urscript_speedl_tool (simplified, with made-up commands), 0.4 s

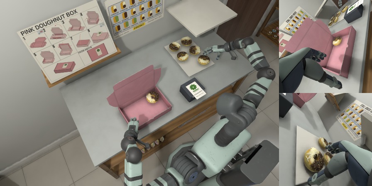R 436 1111 927, -29 95 7, -93 -30 22, 81, tips 13 -13 102, 17 89 104, 3 92 104, -10 92 101. L -85 1024 366, 1 98 18, -8 18 -98, 79, tips 13 7 104, 18 -84 106, 3 -85 106, -11 -86 102. Base. Camera 1987, -6 86 50, 100 7 0

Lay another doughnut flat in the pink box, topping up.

right: speedl(in_tool([0.005, 0.020, 0.043, 0.18, 0.00, 0.00]), a=5)
right: rq_move(0)
right: set_thumb([0.000, -0.009, -0.005])
right: set_index([0.000, 0.012, -0.006])
right: set_middle([0.000, 0.010, -0.006])
right: set_ring([0.000, 0.010, -0.007])
left: speedl(in_tool([0.001, 0.000, 0.000, 0.00, 0.00, 0.00]), a=5)
left: rq_move(8)
left: set_thumb([0.000, 0.000, 0.000])
left: set_index([0.000, 0.000, 0.000])
left: set_middle([0.000, 0.000, 0.000])
left: set_ring([0.000, 0.000, 0.000])
set_base([0.000, 0.000, 0.000])
